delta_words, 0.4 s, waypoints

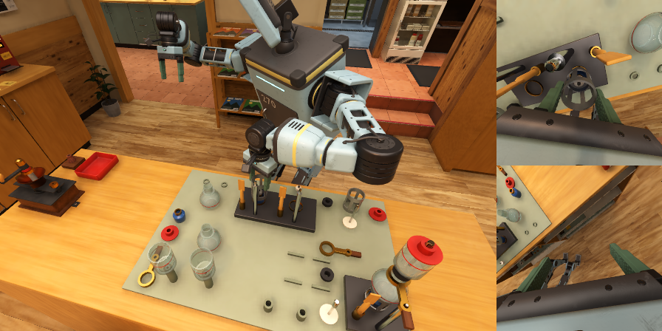R -334 420 1016, -6 95 -30, -79 14 60, 110. L 31 619 582, 0 100 0, -72 0 70, 58. Base. Camera 750, -1 68 73, 100 1 0

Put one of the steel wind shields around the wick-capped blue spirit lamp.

R right 0 L down 17 near 1 tipleft 1 close 10 B500500500
